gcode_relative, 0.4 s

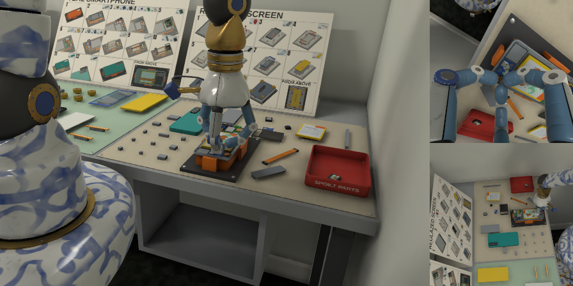R 342 -142 50, 1 -1 -100, 97 25 1, 10, tips 0 -14 132, 10 6 131, -11 6 131. Base. Camera -152 -419 324, 78 46 -42, 52 -85 3

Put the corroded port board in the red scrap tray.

G91 G1 X-4.9 Y13.7 Z-1.3 A-0.1 B0.0 C-2.5 S11.5
M100 (thumb) 0.0 0.4 0.7
M100 (index) 2.4 1.3 2.3
M100 (middle) -1.1 1.1 2.3
